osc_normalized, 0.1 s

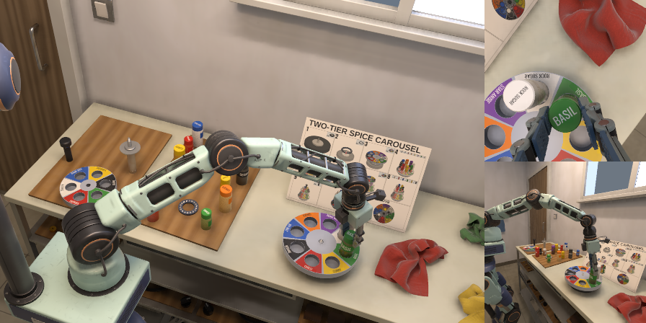R 459 -583 143, 19 -14 -97, -62 -78 0, 40. Base. Camera -556 -506 1302, 70 19 -68, 32 -94 6

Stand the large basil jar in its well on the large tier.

[0.000, 0.000, 0.000, 0.000, 0.000, 0.000, 0.23, 0.000, 0.000, 0.000]
